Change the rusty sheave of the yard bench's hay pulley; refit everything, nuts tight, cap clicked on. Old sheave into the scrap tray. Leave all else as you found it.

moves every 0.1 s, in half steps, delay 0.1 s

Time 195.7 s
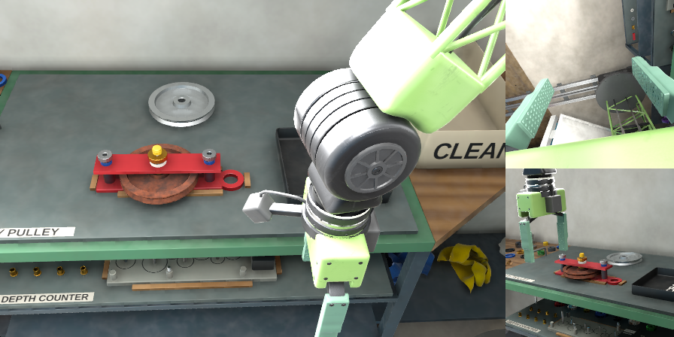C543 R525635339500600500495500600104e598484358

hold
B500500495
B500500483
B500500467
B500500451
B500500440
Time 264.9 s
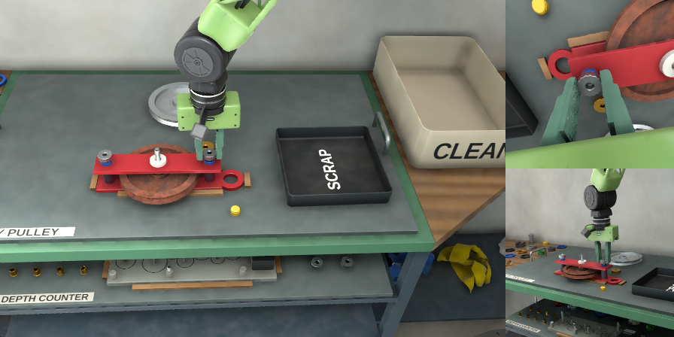C543 R486676441500600500404500472027e556522422

R500500500500418500500
R500500500500420500500
R500500500500420500500
R500500500500442500500
hold
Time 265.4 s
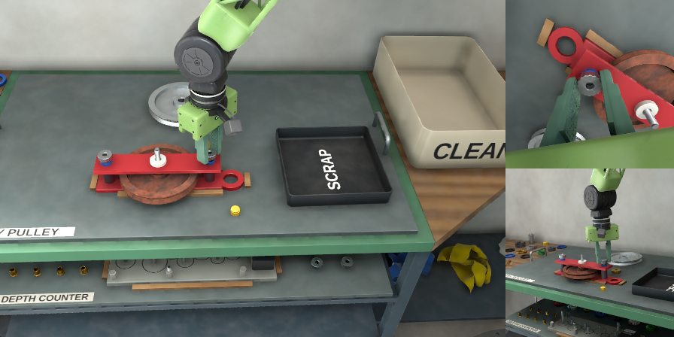C543 R486676441500600500445500417027e556522422

hold
R500500500500500500510
hold
hold
hold
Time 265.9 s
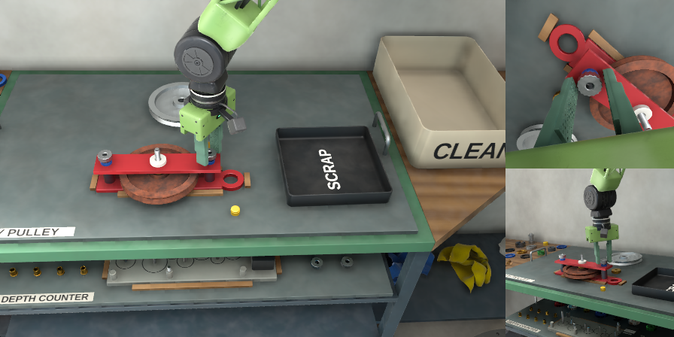C543 R486676441500600500446500416037e556522422

hold
R500500500500524500500
R500500500500556500500
R500500500500576500500
R500500500500582500500
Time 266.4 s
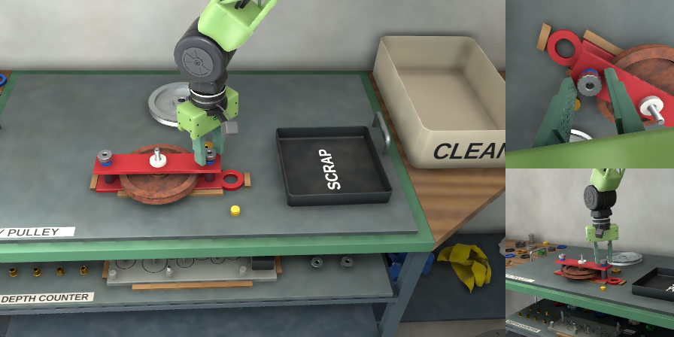C543 R486676441500600500421500439037e556522422

R500500500500582500500
R500500500500582500500
R500500500500584500500
R500500500500584500500
R500500500500584500500
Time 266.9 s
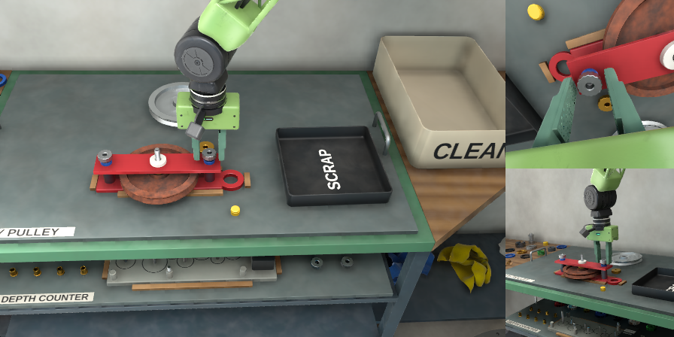C543 R486676441500600500401500513037e556522422

R500500500500584500500
R500500500500582500500
R500500500500582500500
R500500500500584500500
R500500500500584500500
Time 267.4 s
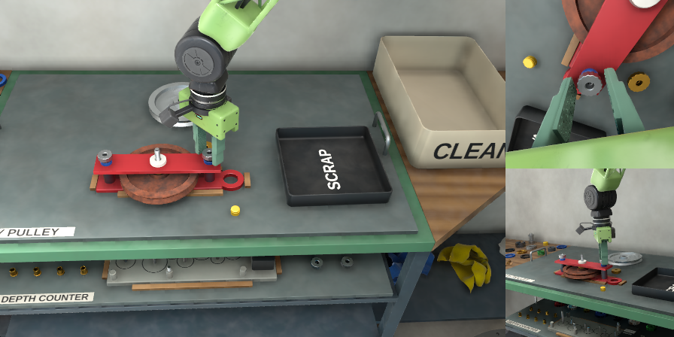C543 R486676442500600500439500579037e556522422

R500500500500582500500
R500500500500582500500
R500500500500584500500
R500500500500584500500
R500500500500582500500
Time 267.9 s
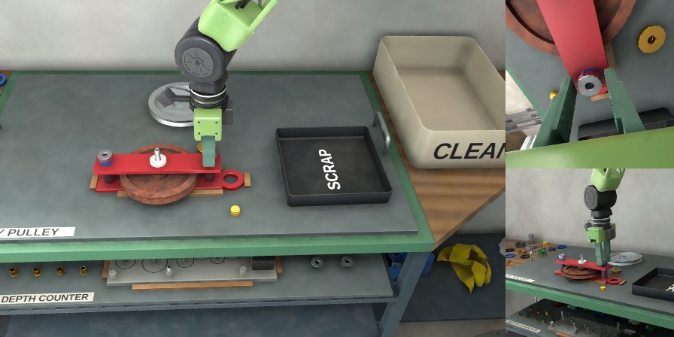C543 R486676442500600500512500599037e556522422

R500500500500582500500
R500500500500582500500
R500500500500582500500
R500500500500582500500
R500500500500582500500
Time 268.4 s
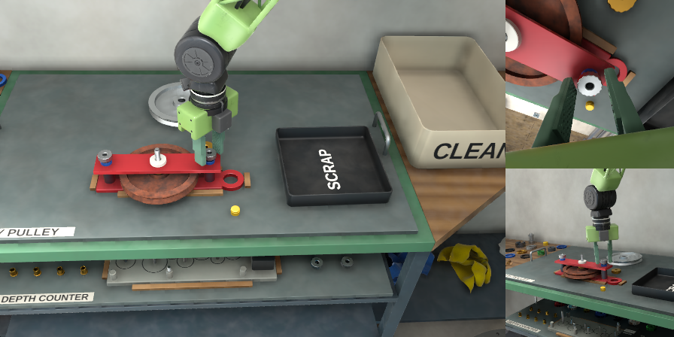C543 R486676441500600500578500563037e556522422

R500500500498582501500
R500500500498584501500
R500500500500584500500
R500500500500582500500
R500500500500582500500
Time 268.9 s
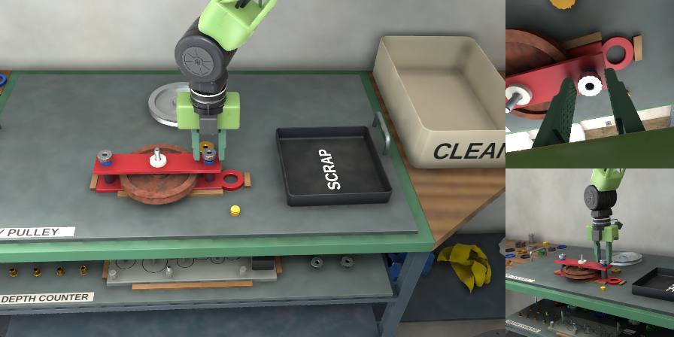C543 R486676441500600500600500490037e556522422

R500500500500584500500
R500500500500584500500
R500500500500584500500
R500500500500582500500
R500500500500582500500
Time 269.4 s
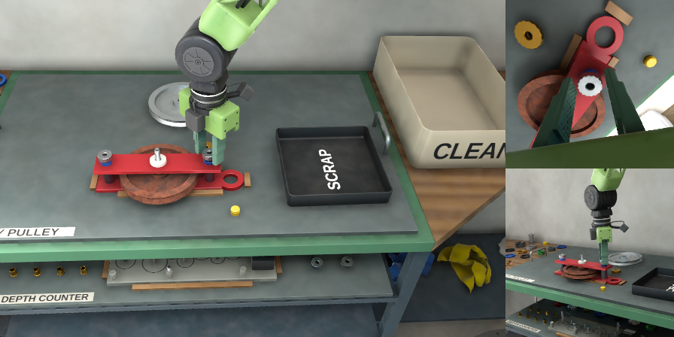C543 R486676442500600500564500423037e556522422

R500500500500584500500
R500500500500584500500
R500500500500576500500
R500500500500544500500
R500500500500514500500
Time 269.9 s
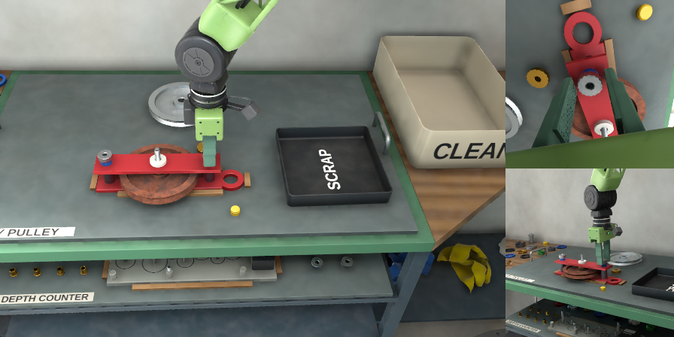C543 R486676442500600500503500400037e556522422

hold
R500500500500500500464
hold
hold
hold
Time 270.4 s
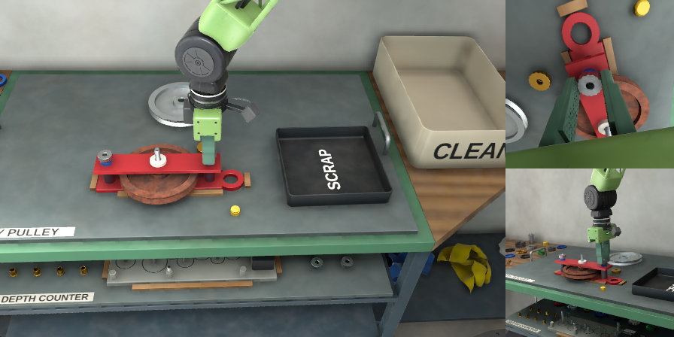C543 R486676441500600500502500400027e556522422

hold
hold
R500500500500492500500
R500500500500462500500
R500500500500432500500
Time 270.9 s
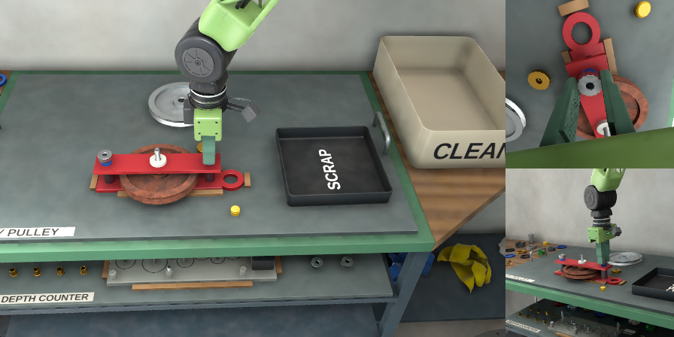C543 R486676441500600500514500401027e556522422

R500500500500418500500
R500500500500416500500
R500500500500418500500
R500500500500418500500
R500500500500416500500
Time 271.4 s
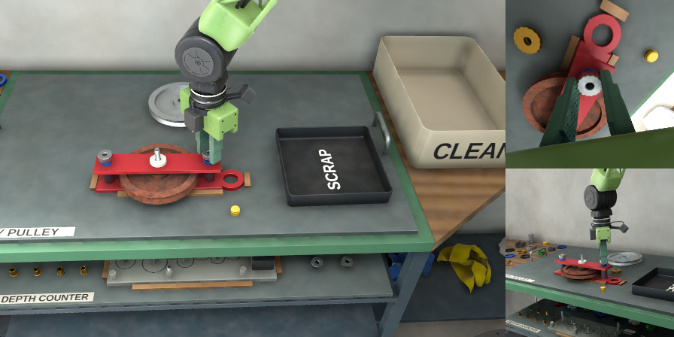C543 R486676441500600500579500438027e556522422

R500500500500416500500
R500500500500416500500
R500500500500416500500
R500500500500416500500
R500500500500418500500
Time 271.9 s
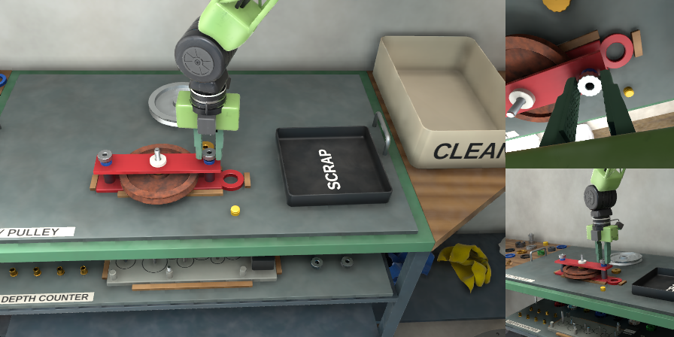C543 R486676441500600500599500513027e556522422

R500500500500418500500
R500500500500416500500
R500500500500416500500
R500500500500418500500
R500500500500418500500
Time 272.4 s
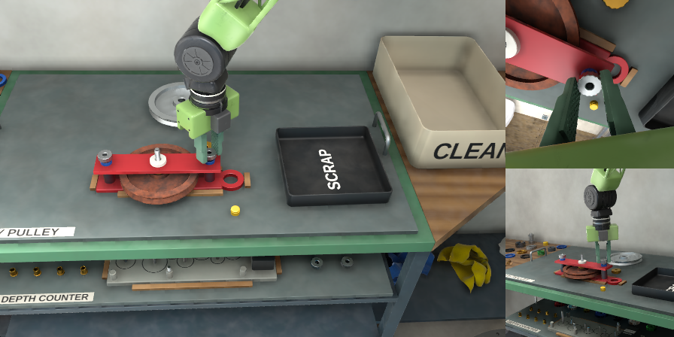C543 R486676441500600500562500578027e556522422

R500500500501418502500
R500500500501418502500
R500500500500418500500
R500500500500418500500
R500500500500416500500
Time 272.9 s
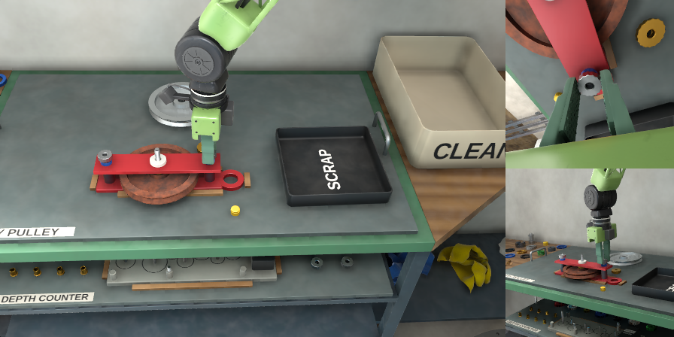C543 R486676441500600500490500599027e556522422

R500500500500416500500
R500500500500416500500
R500500500500416500500
R500500500500418500500
R500500500500418500500
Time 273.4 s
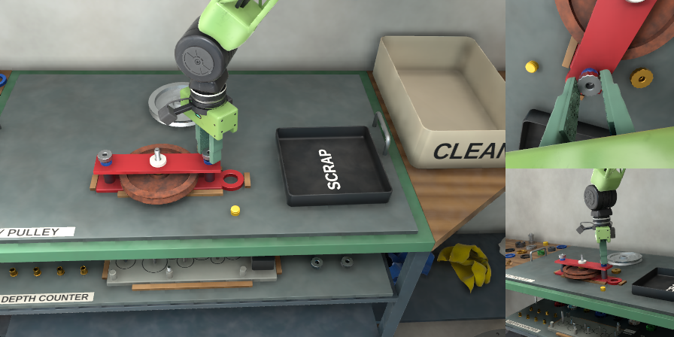C543 R486676442500600500423500563027e556522422

R500500500500416500500
R500500500500416500500
R500500500500416500500
R500500500500416500500
R500500500500416500500
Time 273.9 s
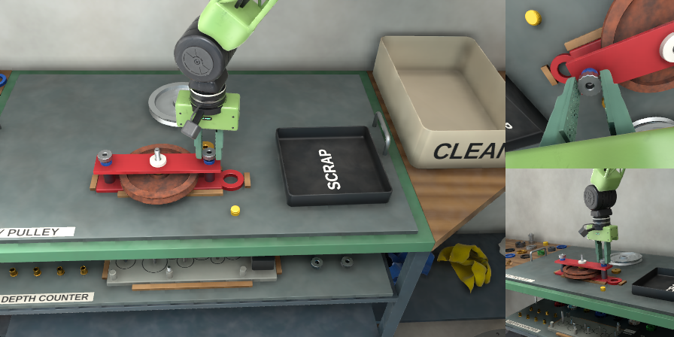C543 R486675442500600500401500490027e556522422

R500500500500418500500
R500500500501418502500
R500500500500418500500
R500500500500418500500
R500500500500438500500
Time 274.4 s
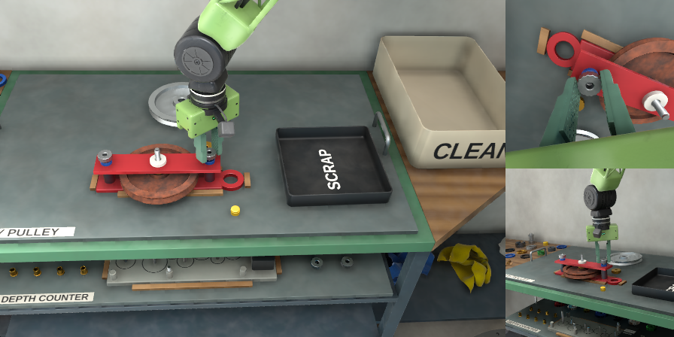C543 R486675442500600500436500423027e556522422

R500500500500470500500
hold
hold
R500500500500500500510
R500500500500500500509
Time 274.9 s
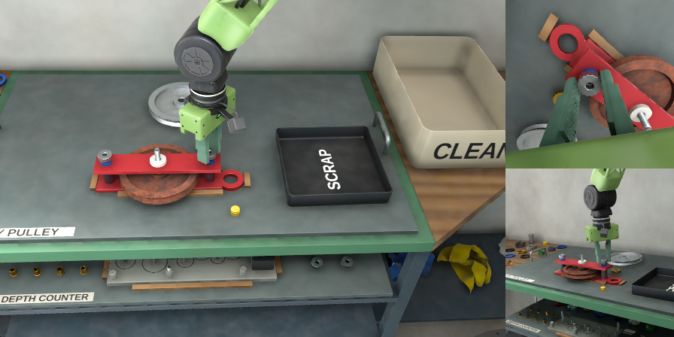C543 R486675442500600500446500416027e556522422

hold
hold
R500500500500506500500
R500500500500534500500
R500500500500564500500
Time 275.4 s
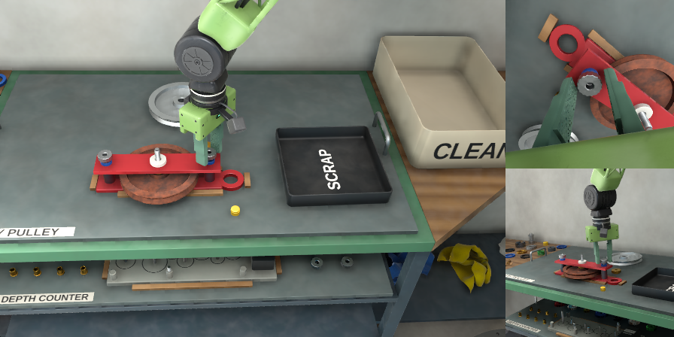C543 R486675442500600500438500422036e556522422

R500500500500578500500
R500500500500582500500
R500500500500582500500
R500500500500582500500
R500500500500584500500
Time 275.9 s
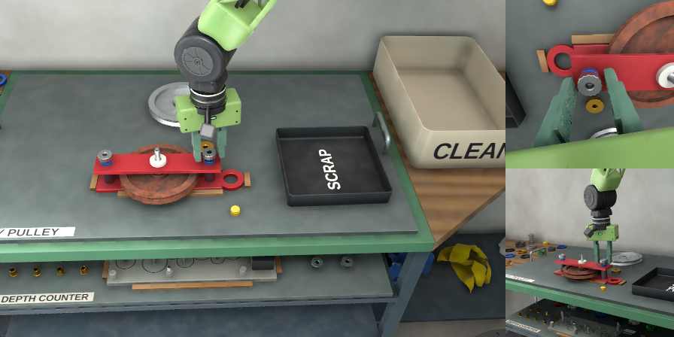C543 R486675442500600500401500486036e556522422

R500500500500584500500
R500500500500584500500
R500500500500584500500
R500500500500582500500
R500500500500582500500
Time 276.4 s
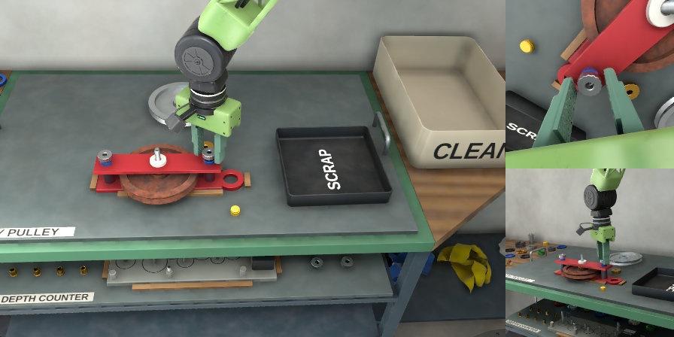C543 R486675442500600500420500560036e556522422

R500500500500584500500
R500500500500584500500
R500500500500582500500
R500500500500582500500
R500500500500584500500
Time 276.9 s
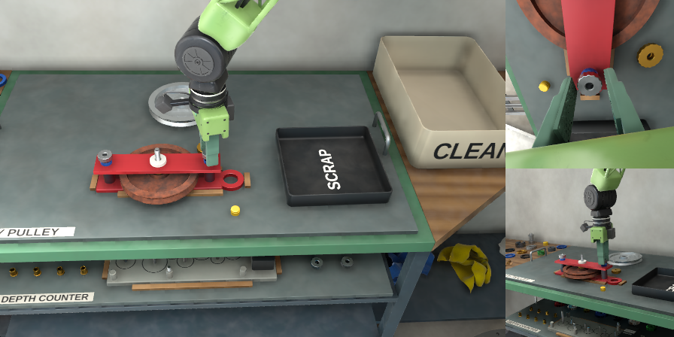C543 R486675442500600500485500599036e556522422

R500500500500584500500
R500500500500582500500
R500500500500580500500
R500500500500580500500
R500500500500582500500
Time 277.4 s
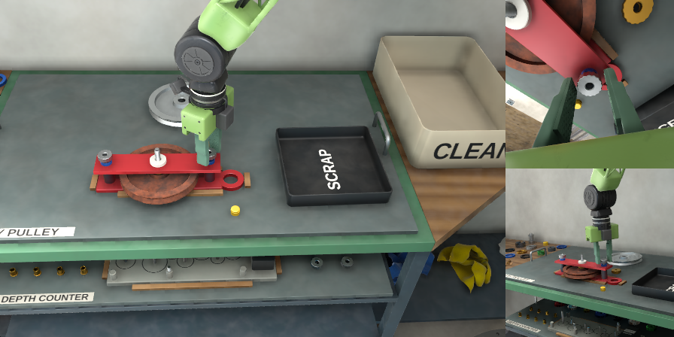C543 R486675442500600500558500581036e556522422

R500500500500584500500
R500500500500584500500
R500500500498582501500
R500500500500582500500
R500500500500584500500
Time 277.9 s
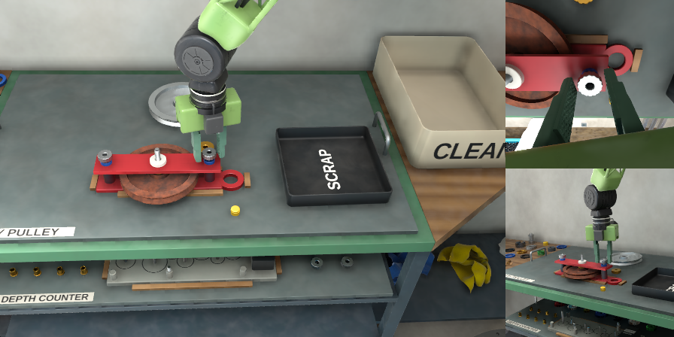C543 R486675442500600500599500517036e556522422

R499500498500584500500
R500500500500584500500
R500500500500582500500
R500500500500582500500
R500500500500584500500
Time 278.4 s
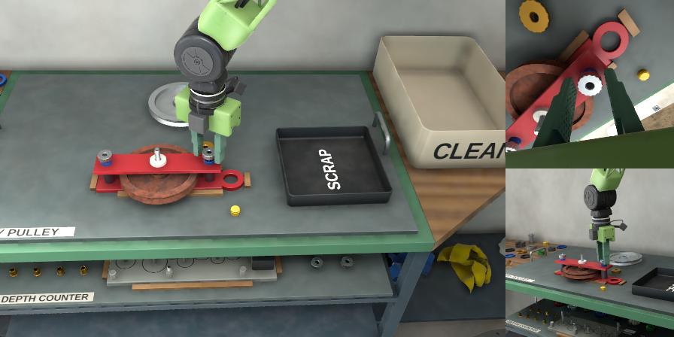C543 R486675441500600500582500442036e556522422

R500500500500584500500
R500500500500584500500
R500500500500582500500
R500500500500582500500
R500500500500568500500
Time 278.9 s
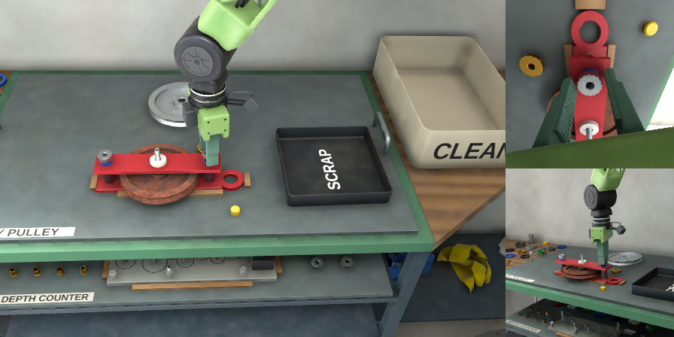C543 R486675441500600500517500402036e556522422

R500500500500536500500
hold
hold
R500500500500500500464
hold
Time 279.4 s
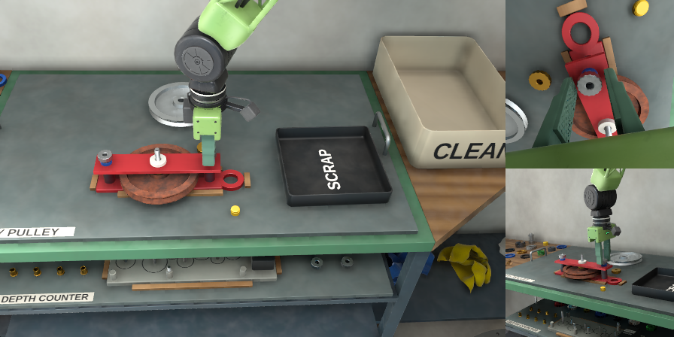C543 R486675441500600500501500400035e556522422

hold
hold
hold
hold
R500500500500484500500
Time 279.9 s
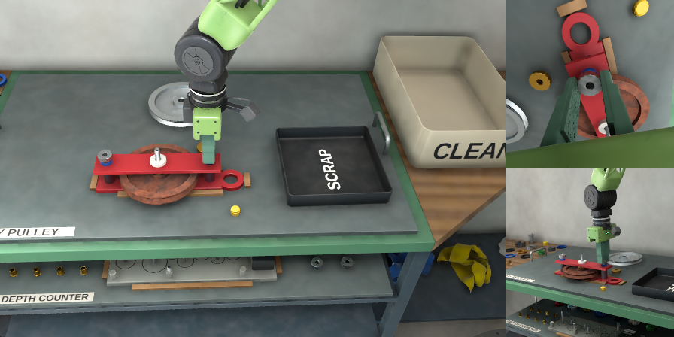C543 R486675441500600500501500400026e556522422

R500500500500450500500
R500500500500426500500
R500500500500418500500
R500500500500416500500
R500500500500416500500
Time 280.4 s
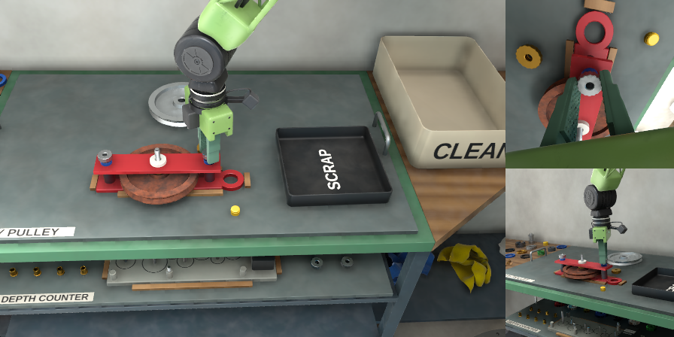C543 R486675441500600500560500420026e556522422

R500500500500416500500
R500500500500416500500
R500500500500418500500
R500500500500418500500
R500500500501416502500
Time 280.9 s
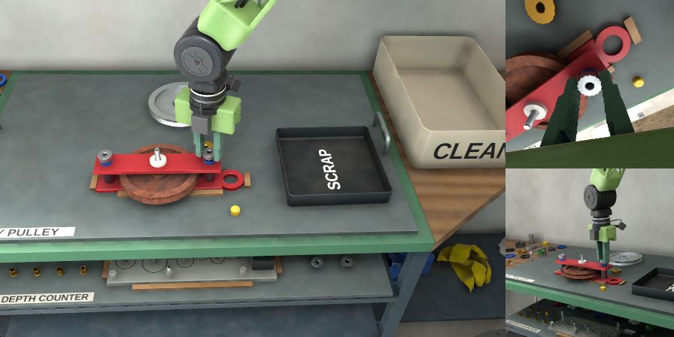C543 R486675441500600500599500485026e556522422

R500500500500416500500
R500500500500416500500
R500500500500416500500
R500500500500418500500
R500500500500418500500
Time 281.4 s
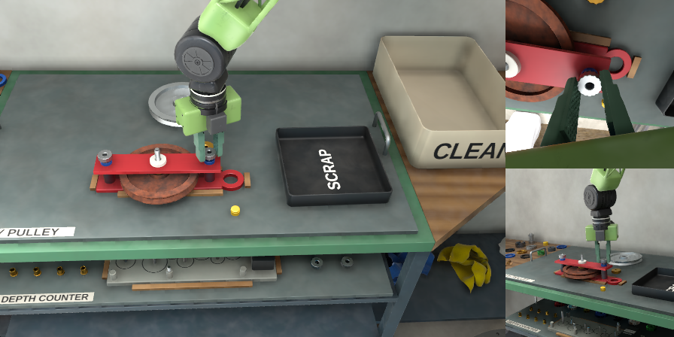C543 R486675441500600500580500560026e556522422

R500500500500418500500
R500500500500418500500
R500500500500418500500
R500500500500418500500
R500500500500418500500
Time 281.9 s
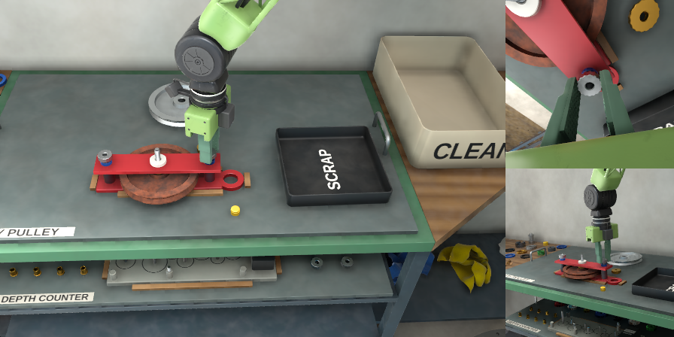C543 R486675441500600500516500599026e556522422

R500500500500416500500
R500500500500416500500
R500500500500418500500
R500500500500418500500
R500500500500416500500
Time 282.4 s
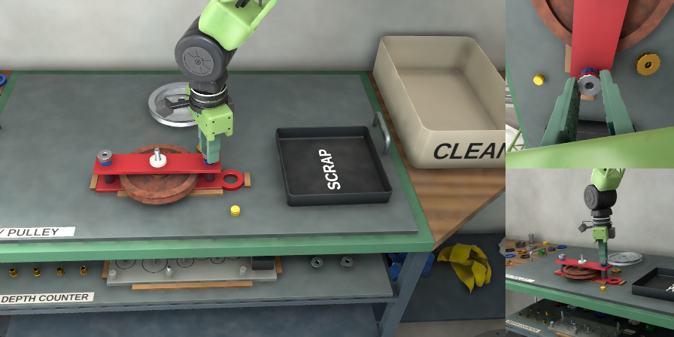C543 R486675442500600500442500582026e556522422

R500500500500416500500
R500500500500416500500
R500500500500416500500
R500500500500416500500
R500500500500416500500
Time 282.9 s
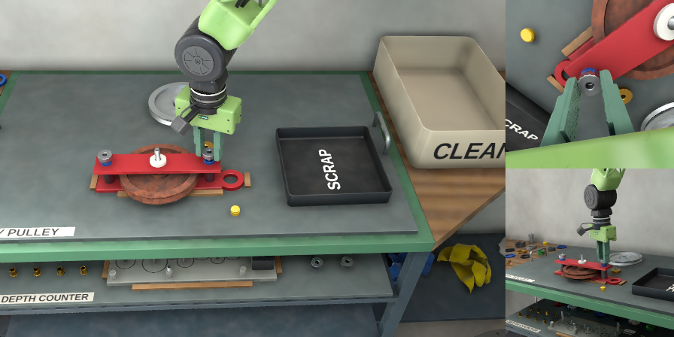C543 R486675442500600500401500517026e556522422

R500500500500418500500
R500500500500418500500
R500500500500416500500
R500500500500416500500
R500500500500418500500
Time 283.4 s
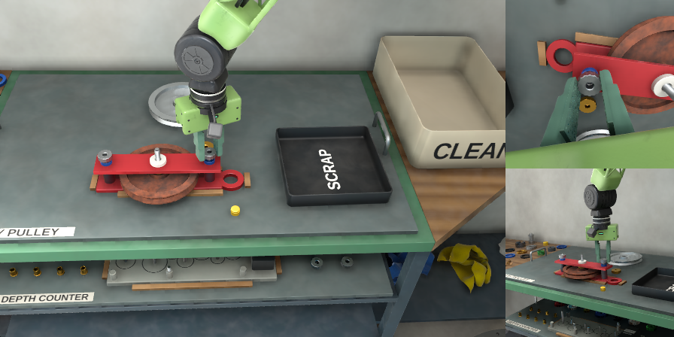C543 R486675442500600500418500442026e556522422

R500500500500422500500
R500500500500446500500
hold
hold
hold
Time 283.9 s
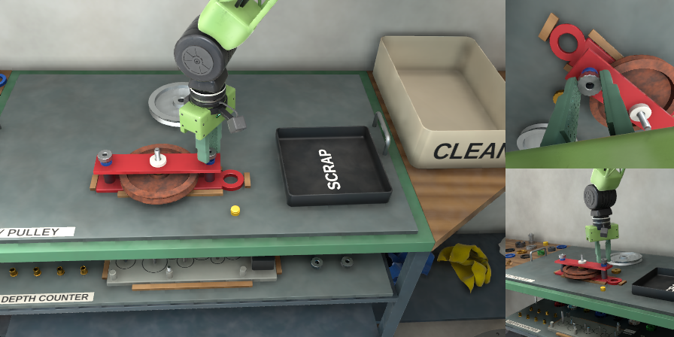C543 R486675442500600500446500416026e556522422

R500500500500500500510
hold
hold
hold
R500500500500512500500
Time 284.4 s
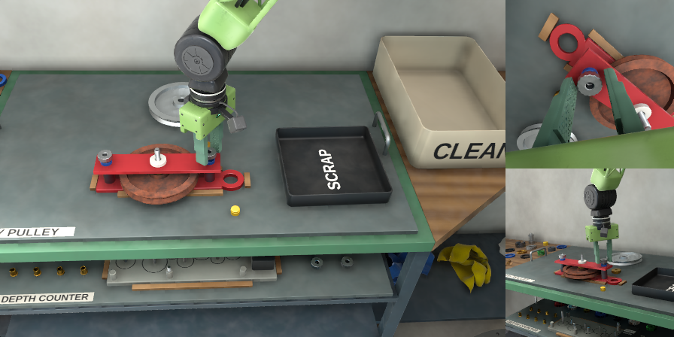C543 R486675442500600500446500416036e556522422

R500500500500544500500
R500500500500570500500
R500500500500580500500
R500500500500582500500
R500500500500582500500
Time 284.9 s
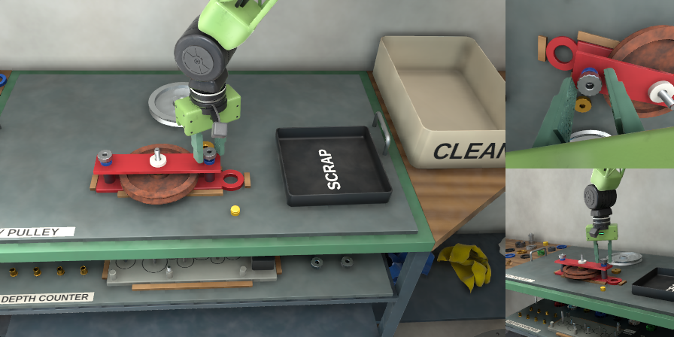C543 R486675442500600500408500460036e556522422

R500500500500584500500
R500500500500584500500
R500500500500582500500
R500500500500582500500
R500500500500584500500
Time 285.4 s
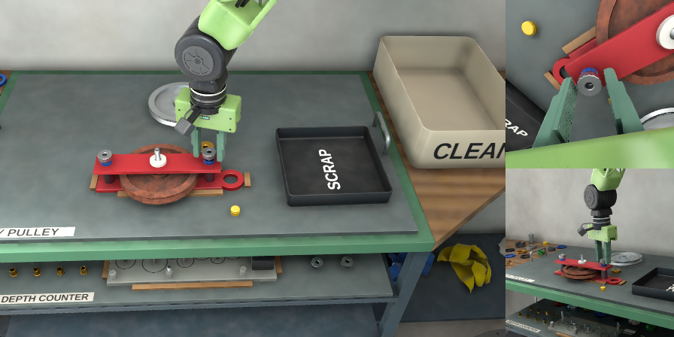C543 R486675442500600500407500536036e556522422

R500500500500584500500
R500500500500584500500
R500500500500584500500
R500500500500582500500
R500500500500582500500
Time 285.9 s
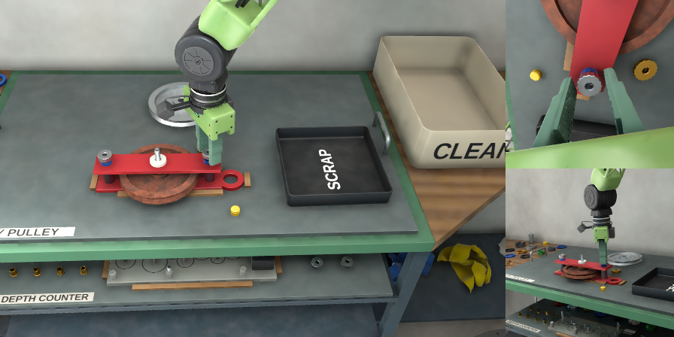C543 R486675442500600500460500592036e556522422

R500500500500584500500
R500500500500584500500
R500500500500582500500
R500500500498582501500
R500500500498582501500
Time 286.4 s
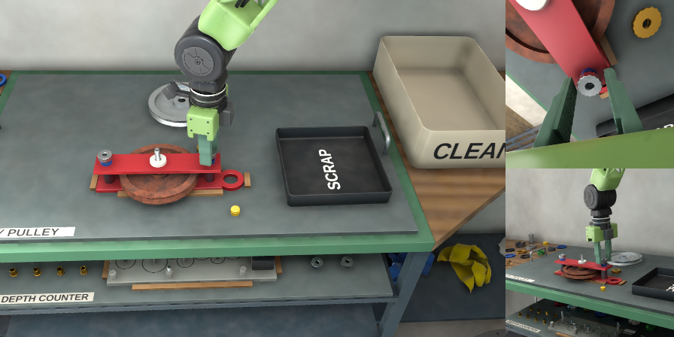C543 R486675441500600500536500593036e556522422

R500500500500580500500
R500500500500582500500
R500500500500584500500
R500500500500584500500
R499500498500582500500
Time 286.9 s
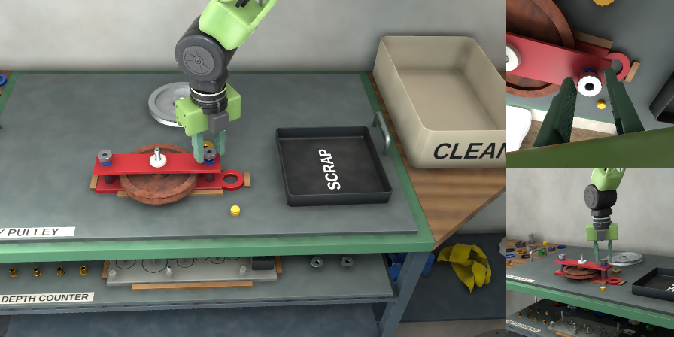C543 R486675442500600500591500542036e556522422

R502500499500582500500
R501500502500584500500
R500500500500584500500
R500500500500582500500
R500500500500582500500
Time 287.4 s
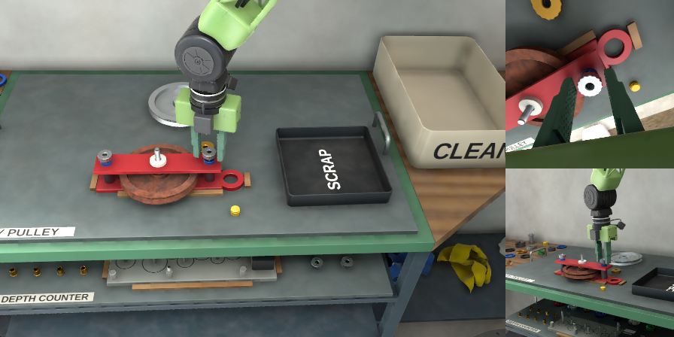C543 R486675441500600500594500466036e556522422

R500500500498584501500
R500500500498584501500
R500500500500584500500
R500500500500582500500
R500500500500582500500
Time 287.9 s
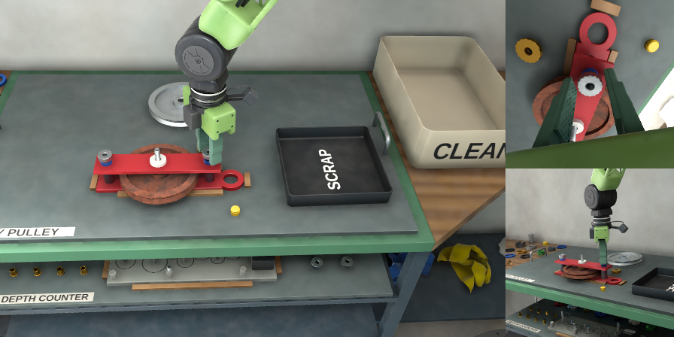C543 R486675441500600500542500409036e556521422

R500500500500582500500
R499500498500558500500
R500500500500526500500
hold
R500500500500500500464
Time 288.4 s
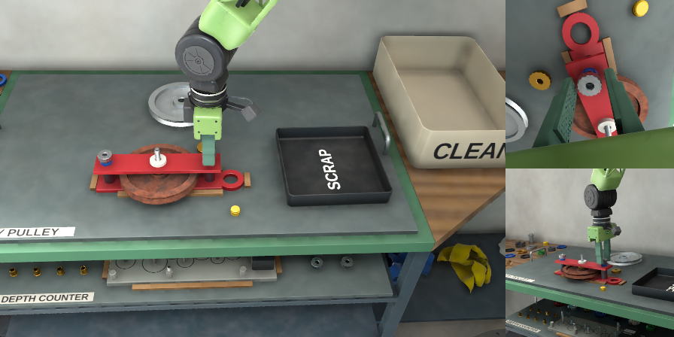C543 R486675442500600500501500400036e556521422

hold
hold
hold
hold
hold
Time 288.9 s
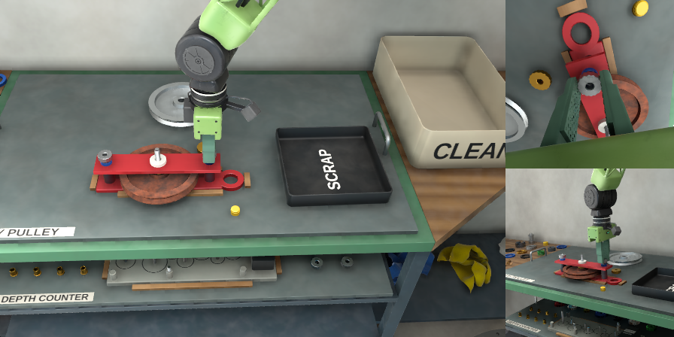C543 R486675441500600500502500400025e556521422

R500500500500498500500
R500500500500476500500
R500500500500444500500
R500500500500424500500
R500500500500420500500
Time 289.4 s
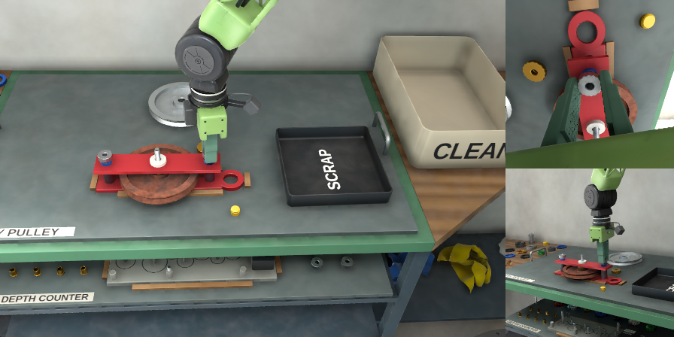C543 R486675441500600500536500407025e556521422

R500500500500420500500
R500500500500418500500
R500500500500418500500
R500500500500420500500
R500500500500420500500
